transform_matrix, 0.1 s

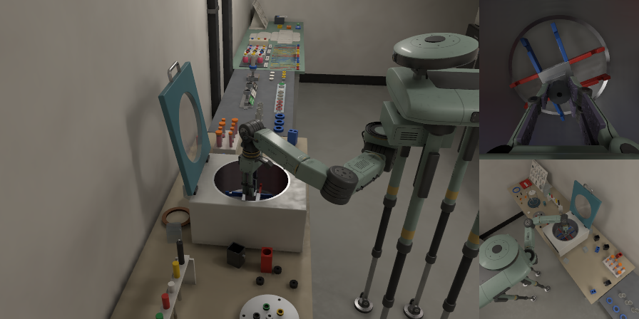R 696 100 156, 0 0 -100, 39 92 0, 33. Base. Camera 579 1344 1036, 11 -85 -52, -99 -12 0
matrix: -0.922 0.387 -0.002 0.696 0.387 0.922 0.000 0.100 0.002 0.000 -1.000 0.156; gripper: 0.033
base: 0.000 0.000 0.000

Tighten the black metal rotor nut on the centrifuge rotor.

matrix: -0.922 0.386 -0.002 0.696 0.386 0.922 0.000 0.100 0.002 -0.001 -1.000 0.156; gripper: 0.020
